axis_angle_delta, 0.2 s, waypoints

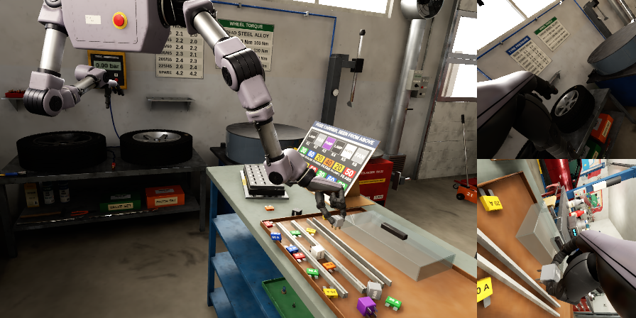R -131 -750 82, -48 -36 -80, 38 -91 18, 10, tips 14 30 124, 22 65 125, 5 45 62, -12 42 56, -28 40 51. L 408 288 310, 47 8 -88, -88 10 -46, 96, tips 15 12 123, 26 -105 124, 5 -106 125, -16 -106 122, -40 -102 103. Base. Camera -1002 -579 508, 94 15 -29, 17 -98 5

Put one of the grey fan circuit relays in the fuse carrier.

right position: 4.9 1.7 -0.1; rotation: -1.00 -0.01 0.00 4.0; gripper: 0.0; thumb: 0.5 2.6 -1.0; index: -0.2 -2.6 -1.1; middle: 0.0 0.0 0.0; ring: 0.0 0.1 -0.1; little: 0.0 0.0 0.0
left position: 0.0 0.0 0.0
base: 0.0 0.0 0.0
